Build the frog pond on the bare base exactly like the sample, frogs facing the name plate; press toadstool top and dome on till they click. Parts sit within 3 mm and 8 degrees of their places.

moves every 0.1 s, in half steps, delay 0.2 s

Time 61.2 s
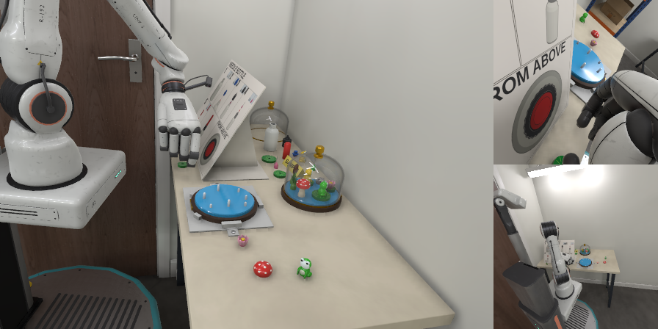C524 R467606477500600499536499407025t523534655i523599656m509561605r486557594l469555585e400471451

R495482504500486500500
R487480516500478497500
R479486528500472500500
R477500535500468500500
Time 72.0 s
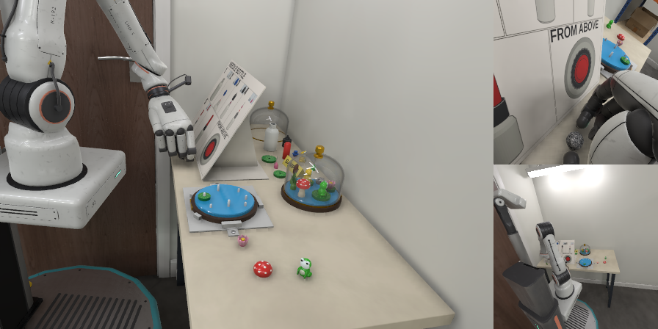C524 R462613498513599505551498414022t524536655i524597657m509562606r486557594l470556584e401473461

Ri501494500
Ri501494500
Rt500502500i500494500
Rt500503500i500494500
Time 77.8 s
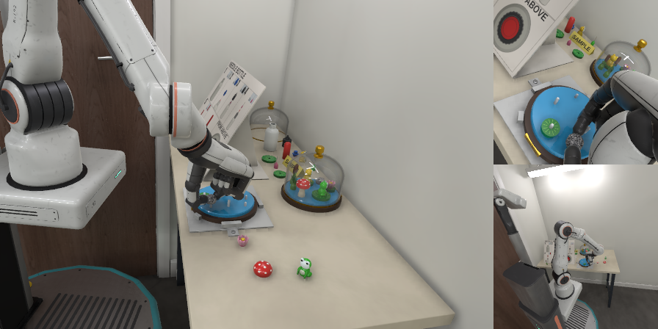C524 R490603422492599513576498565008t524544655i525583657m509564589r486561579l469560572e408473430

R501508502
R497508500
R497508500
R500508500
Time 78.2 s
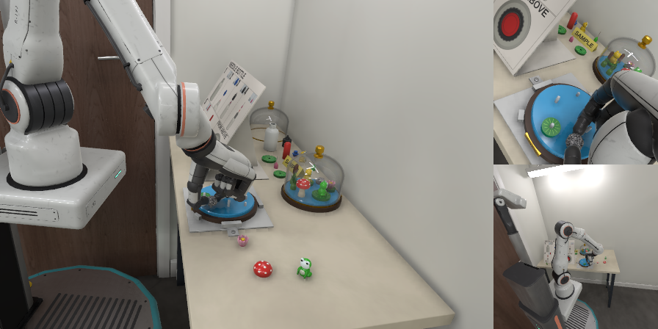C524 R490605422489599511576501565008t524544655i525583657m509564589r486561579l469560572e409473430

R500510500
hold
hold
hold
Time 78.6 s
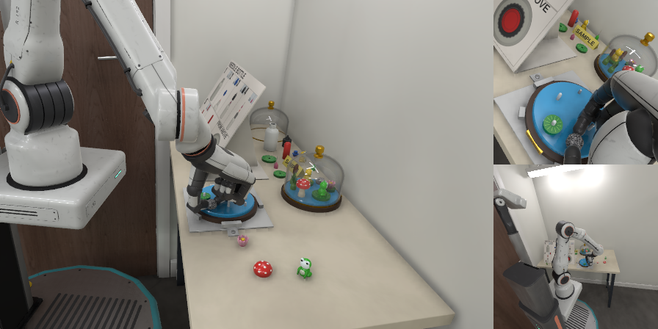C524 R490607422489599511576501565008t524544655i525583657m509564589r486561579l469560572e411473429

Rt500504499i500497499
Rt500501500i500499500
Rt500499500i500501500
Rt500498500i500502500
Rt500498499i500502499
Rt500497499i500503499
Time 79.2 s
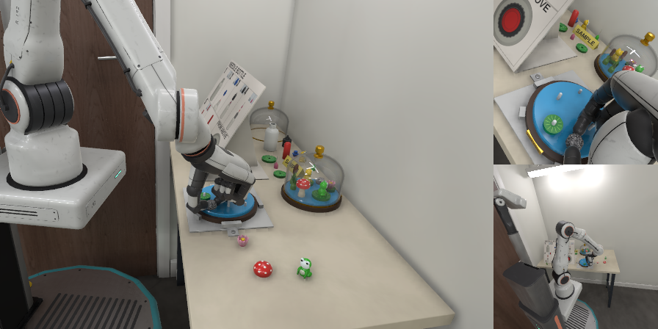C524 R490607422489599511576501565009t524543655i525584657m509564589r486561579l469560572e411473429

Rt500494499i499509499m500499506r500498505l501498504
Rt500497500m500499508l500498504
Rt500500501m500501510r500497510l501497508
Rm500500509r500499506l500499505
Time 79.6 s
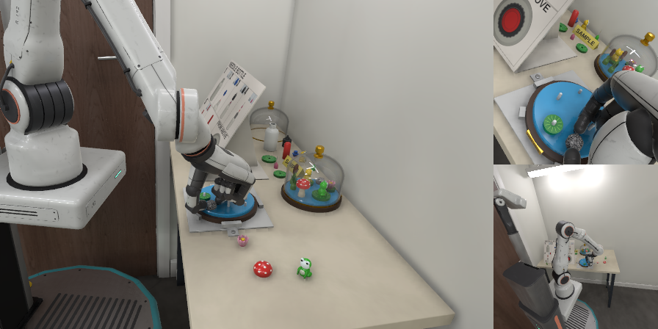C524 R490607422489599511576501565015t524539654i525588656m509563590r486561580l469559573e411473429

R501492502m500499508r500500505l500500505
R504478505t500501500r500500503l501500502
R515466514500498497500t499496499i499504500m500499503r500500503l501500502
R534458534502494490500t499494500i499506500l501500502
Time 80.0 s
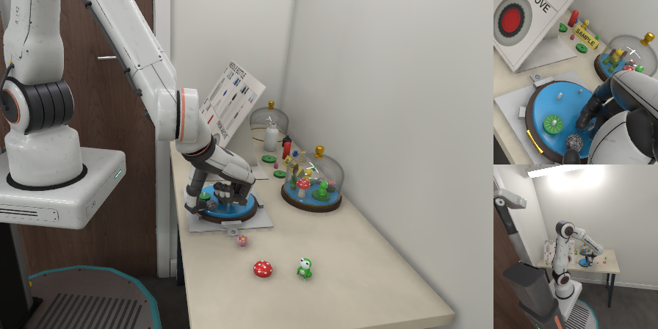C524 R490606422489599511576501565018t524539655i524594656m509562602r486558589l469557580e411473429

R551458551506488482500r500499502l500500502
R562464560507484478500t500497500r500499502l500499502
R567472563510482478500
R570478569509482479500l501499501
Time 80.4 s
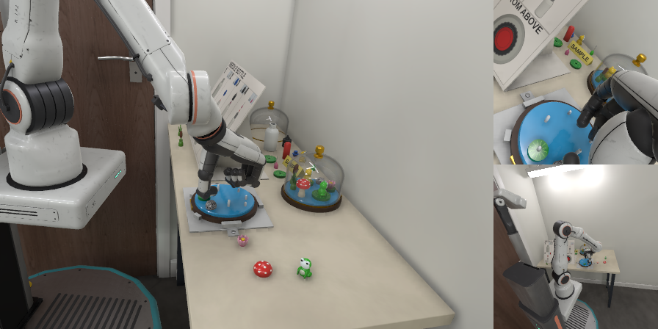C524 R498598429496599512572495569025t523534655i523600656m509561605r486558592l469557583e408472432

R571478571506482482500
R570478572503480485500
R568478576500480487500
R562478581497480490500
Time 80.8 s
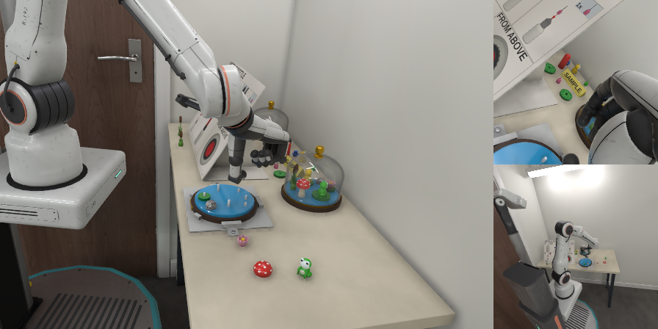C524 R513593444507598517560482578027t523533654i523600656m509561605r486557594l470556584e415474432

R557482585491480492500
R550500589486480496500
R541520588483480496500
R532542578480482496500
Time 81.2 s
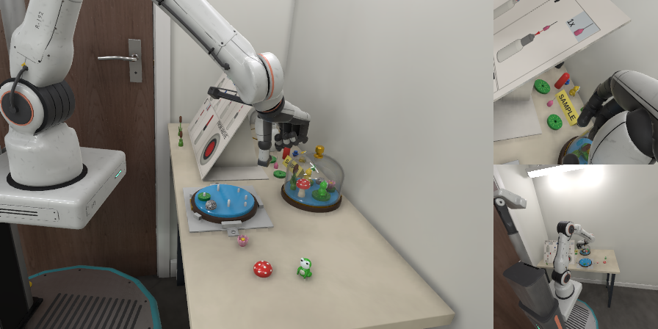C524 R528589462510598514546483587027t523533654i523600656m509561605r486557594l470555584e423477436

R522548566482486497500
R515542548486490499500
R508526528492494497500
R502510512
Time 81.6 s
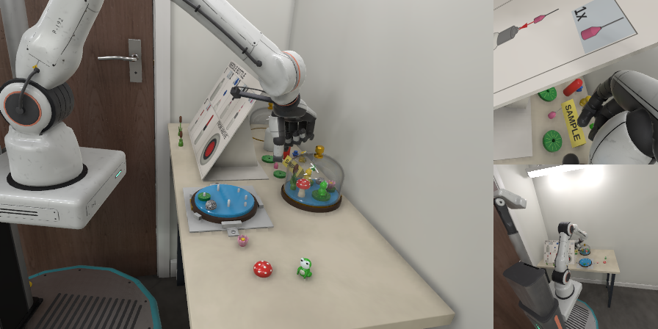C524 R535597478509600501533496594027t523533654i523600656m509561605r486557594l470555584e433481442

R498502501
R497500497
R497500497500500500500
R499498498
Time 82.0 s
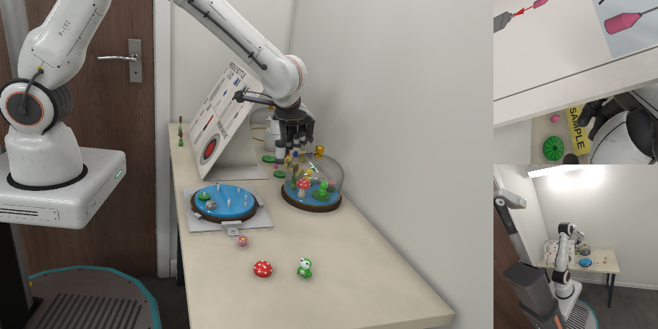C524 R536600482510599497531500595026t523533654i523600656m509561605r486557594l470555584e436483444

hold
R499504498
R496522498
R496538498501502502500
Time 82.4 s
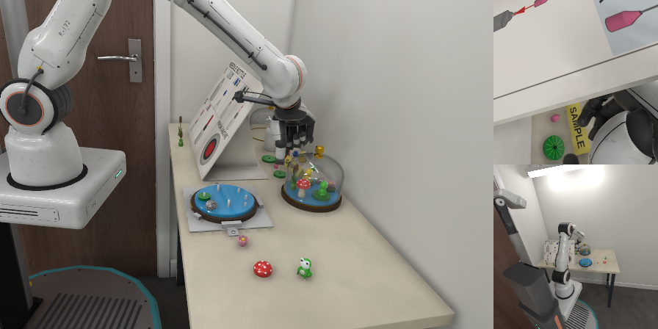C524 R537600482511599497531500595026t523533654i523600656m509561605r486557594l470555584e436483444

R496550498503504503500
R499550498503504503500
R499536498
R499520498t501506500i501496500
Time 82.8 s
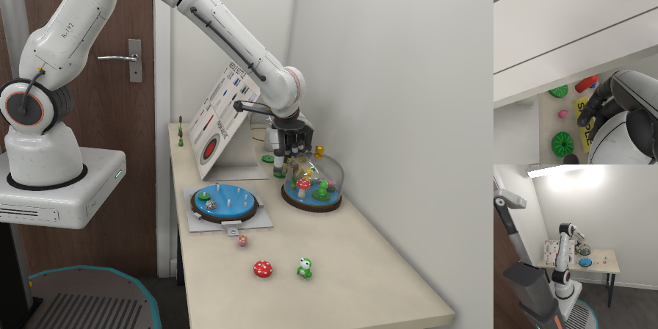C524 R536606482509600497532500595026t523533654i523600656m509561605r486557594l470555584e440485444

R497508500t501507500i501495500
hold
Ri500495500
hold
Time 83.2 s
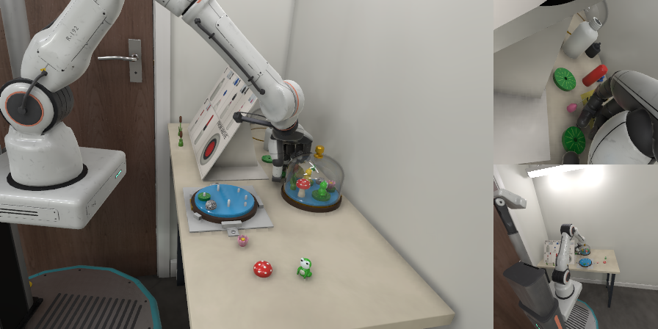C524 R536614482508600498533499594021t524537655i524597656m509561605r486557594l470555584e442487445

Rt500498500i500500501
Rt499499499i500499499m500500499r500500499
R497502497t500503498i501496498m500500496r500500496l500501497
Rt500506498i501494498m500499495l501500496
Rt501507499i501493499m500500495r500500496l501501496
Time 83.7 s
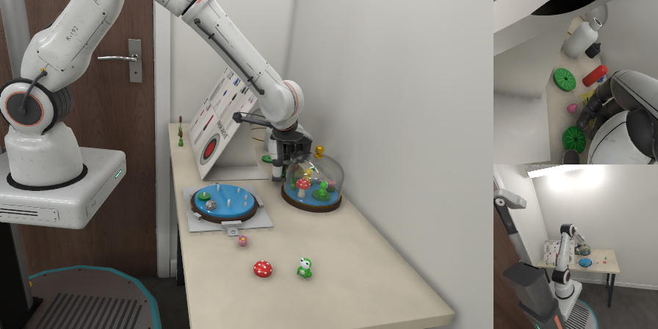C524 R536614482508600498533499594018t524538654i524594656m509561605r486557594l470555584e442487445

Rm500500495r500500496l501501496
Rt500502500i500497500m500500495r500500496
Rm500500496r500501496l500501497
Rm500501498
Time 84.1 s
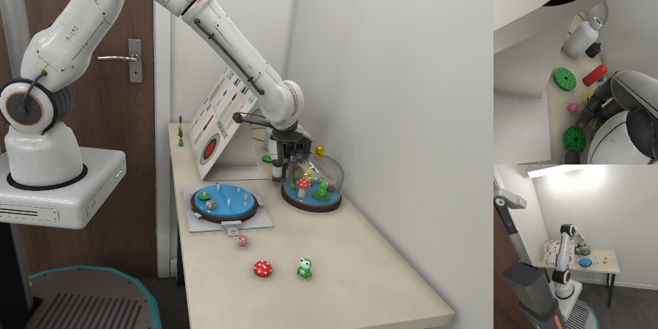C524 R536614482508600498533499594016t524540654i524593656m509561599r486557589l470557580e442487445

Rr499502498
hold
Rm500500501r500501500l500499501
R499498498
R499490498
R496476498
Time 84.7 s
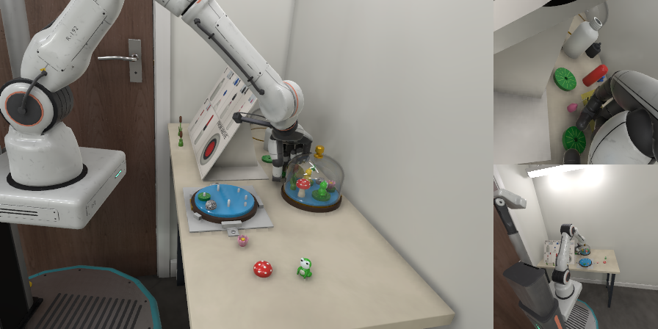C524 R536614482508600498533499594017t524539654i524593656m509562595r486559585l469558577e442487445

R496458498t501504499i501496499m500500501r499500501
R496444495500502500500
R492434488500504500500
R486426478500504500500
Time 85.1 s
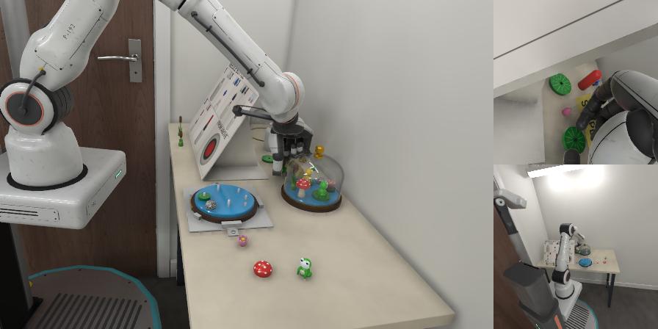C524 R536609482509600498533499594017t524539654i524593656m509562596r486559585l469557578e440485444

R477430467500504500500
R469454455
R463476442500504503500
R453490424500504503500
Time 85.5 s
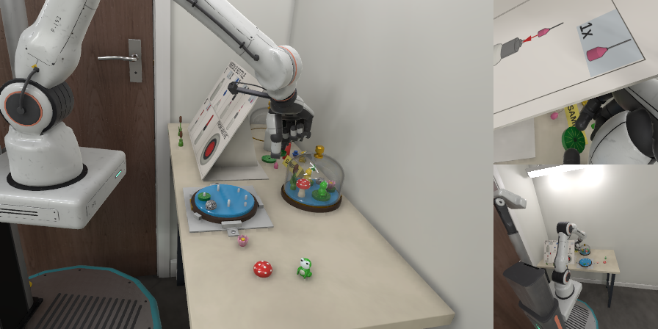C524 R532593476510600498536499593016t524539654i525592656m509562597r485559586l469557578e430479443

R446496412498504501500
R440498409500504503500
R440500409500506503500
R441500406
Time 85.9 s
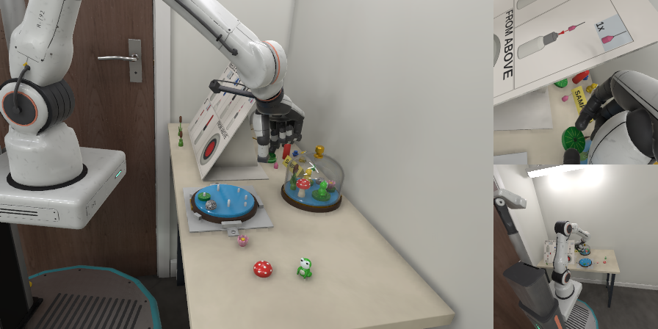C524 R522591460509600498539498592016t524539654i525592656m509562597r485559586l469557578e421475439

R439502404497504503500
R441502406497506503500
R444508413498506504500
R451524424498504504500
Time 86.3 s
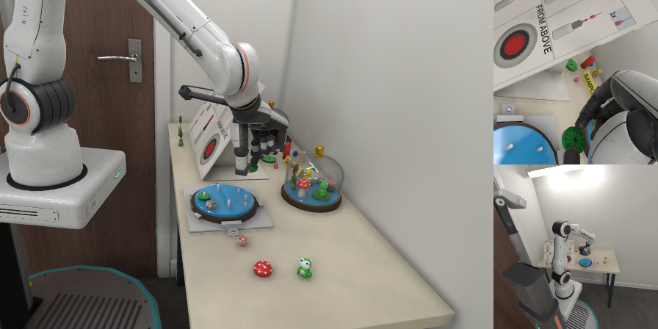C524 R511591442510600498542498591016t524539654i525592656m509562597r485559586l469557578e411473435

R461538439
R479542466497502503500
R491536487497502503500
R497518497
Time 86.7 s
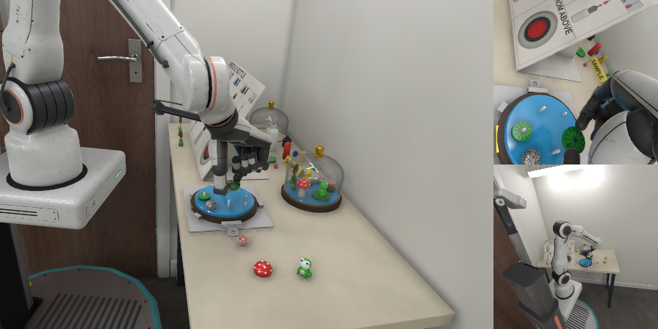C524 R501595426509600498545498589016t524539654i525592656m509562597r485559586l469557578e409473432

hold
hold
hold
R500502500
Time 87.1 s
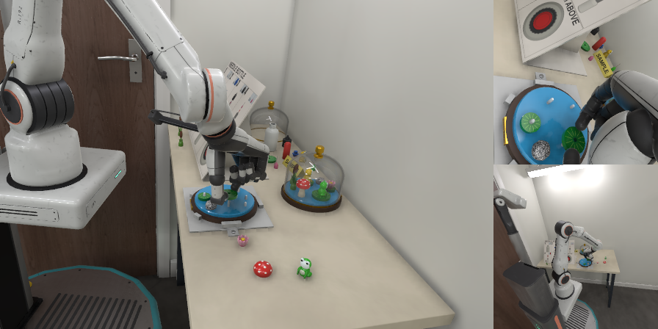C524 R500600424508600497545499589016t524539654i525592656m509562597r485559586l469557578e411473431

R500506500
R501510502
R500510503
R498508501
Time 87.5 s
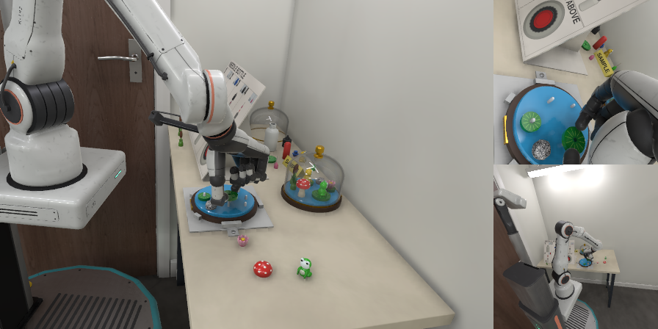C524 R500601424508600497545499589016t524539654i525592656m509562597r485559586l469557578e412473431

R499508498
R499510498
R497510500
R497508500
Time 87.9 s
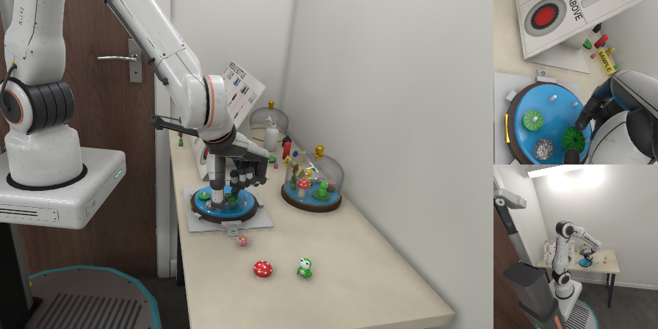C524 R500603424508600497545499589016t524539654i525592656m509562597r485559586l469557578e413474430

R500508500
R500508500
R498508501
R497508500
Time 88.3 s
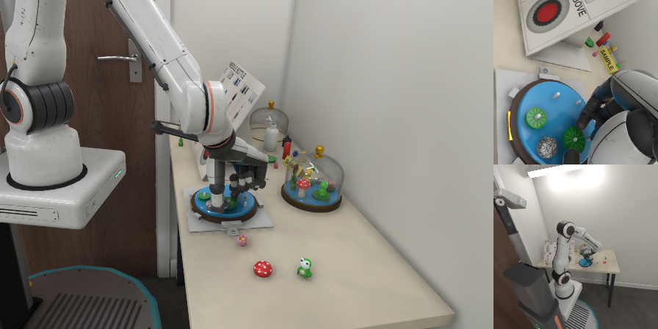C524 R500606424508600497545499589016t524539654i525592656m509562597r485559586l469557578e414474429

hold
hold
hold
Rt500502500i500498500
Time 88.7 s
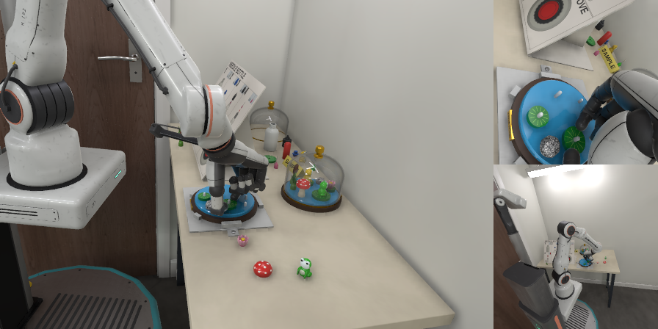C524 R500607424508600497545499589016t525539654i525592656m509562597r485559586l469557578e415475429

R500498500t500499500i500501500
hold
Rt500498500i500502500
Rt500498500i500502500
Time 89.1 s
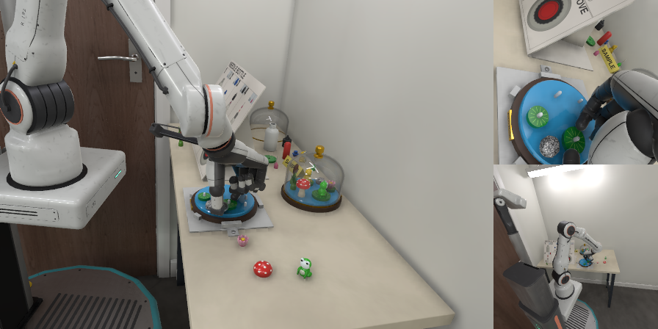C524 R500607424508600497545499589018t524538655i525593657m509562597r485559586l469557578e415475429

Rt500496500i500504500
Rt499496500i499505500m500500504r500500503l500500502
Rm500500506l501498504
Rm500500507l501499505
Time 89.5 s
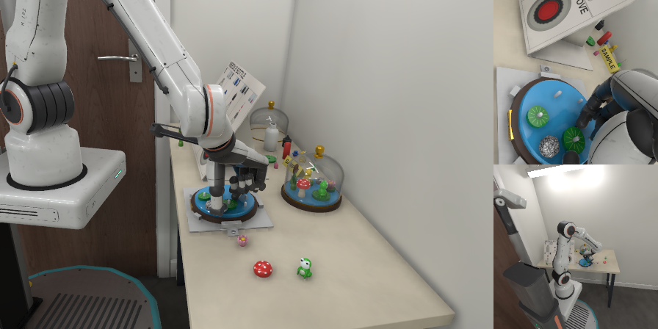C524 R500607424508600497545499589021t524536655i525596656m509562597r485559586l469557578e415475429

R498492501r500500503
R500476503500498500500m500500503r500500503l501500502
R508462512501494502500t499497502i499503502r500500503l501500502
R522456531503486503500t498496506i499505505r500499502
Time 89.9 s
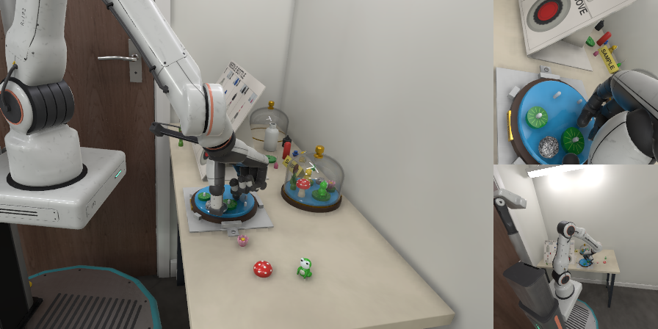C524 R500606424508600497545499589026t523533655i524599657m509562604r486559590l469555583e415474429

R536462551502478506500i499504505r500499502
R548470572504470507500
R557474585504466507500
R560478588504466507500
